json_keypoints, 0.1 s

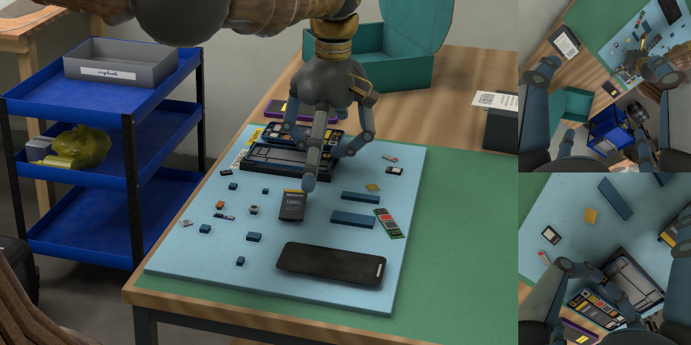R 656 148 30, 0 0 -100, -100 6 0, 13, tips 0 -16 163, 145 0 158, 0 17 163, -145 0 158. L 738 285 449, 0 0 -100, 0 -100 0, 195, tips 0 110 179, 110 0 179, 0 -110 179, -110 0 179. Camera 794 -1040 629, -19 86 -47, 98 22 1
{"right": {"points": [656.1, 148.0, 150.1, 672.7, 146.7, 30.1, 639.4, 148.8, 30.2], "thumb": [0.0, -16.4, 162.7], "index": [145.1, 0.0, 158.3], "middle": [0.0, 16.5, 163.1], "ring": [-145.1, 0.0, 158.3]}, "left": {"points": [738.7, 284.7, 569.2, 738.4, 177.0, 449.1, 738.4, 392.4, 449.2], "thumb": [0.0, 109.7, 178.9], "index": [109.7, 0.0, 178.8], "middle": [0.0, -109.8, 178.8], "ring": [-109.8, 0.0, 178.8]}}

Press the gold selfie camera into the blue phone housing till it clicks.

{"right": {"points": [658.6, 147.8, 154.1, 678.4, 146.4, 34.1, 638.7, 148.8, 34.1], "thumb": [0.0, -19.7, 162.7], "index": [145.5, 0.0, 157.9], "middle": [0.0, 20.6, 163.1], "ring": [-145.5, 0.0, 157.9]}, "left": {"points": [738.7, 284.8, 569.0, 738.6, 177.2, 448.9, 738.4, 392.6, 449.1]}}
